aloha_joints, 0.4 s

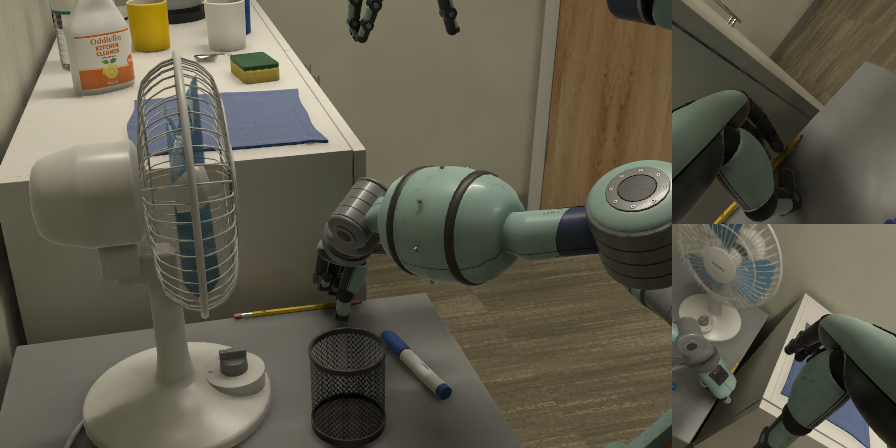R joints 93 64 -59 126 78 -98 57, 465 -267 1025, 0 0 -100, 100 0 0, 96, tips 15 -12 123, 21 106 124, 4 106 125, -13 107 122. L joints 66 -14 -80 38 88 -49 -62, 569 -222 660, 19 -3 -98, 15 99 0, 10, tips 17 -29 107, 18 -65 108, 6 -43 74, -10 -40 66. Torso joints 261. Camera 761 696 1237, -18 -88 -43, -98 21 -2
[1.151, -0.252, -1.399, 0.662, 1.543, -0.863, -1.074, 0.11, 0.017, -0.029, 0.107, 0.018, -0.065, 0.108, 0.006, -0.043, 0.074, -0.010, -0.040, 0.066, 1.621, 1.121, -1.024, 2.204, 1.358, -1.712, 0.995, 1.00, 0.015, -0.012, 0.123, 0.021, 0.106, 0.124, 0.004, 0.106, 0.125, -0.013, 0.107, 0.122, 0.261]

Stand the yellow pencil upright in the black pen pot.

[1.142, -0.241, -1.400, 0.673, 1.538, -0.858, -1.075, 0.11, 0.017, -0.028, 0.107, 0.018, -0.065, 0.108, 0.006, -0.044, 0.075, -0.010, -0.040, 0.066, 1.621, 1.122, -1.024, 2.203, 1.358, -1.711, 0.994, 1.00, 0.015, -0.012, 0.123, 0.021, 0.106, 0.124, 0.004, 0.106, 0.125, -0.013, 0.107, 0.122, 0.261]
